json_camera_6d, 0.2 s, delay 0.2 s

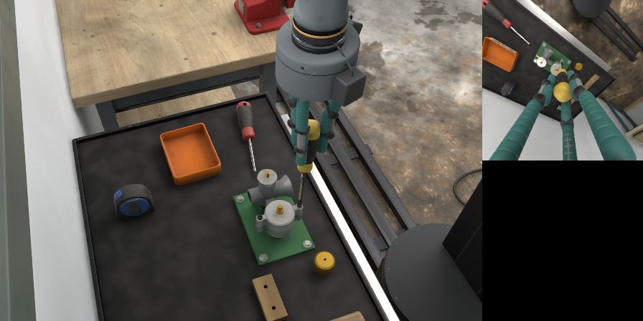R 99 -22 737, 3 63 78, 99 -10 3, 31. Base. Camera 1775, -2 -62 -78
{"arm": {"position": [0.099, -0.022, 0.737], "rotation": [-0.098, -0.770, 0.630, 0.995, -0.098, 0.035], "gripper": 0.031}, "base": [0.000, 0.000, 0.000]}

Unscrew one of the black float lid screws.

{"arm": {"position": [0.099, -0.023, 0.737], "rotation": [0.753, -0.518, 0.406, 0.658, 0.571, -0.491], "gripper": 0.001}, "base": [0.000, 0.000, 0.000]}
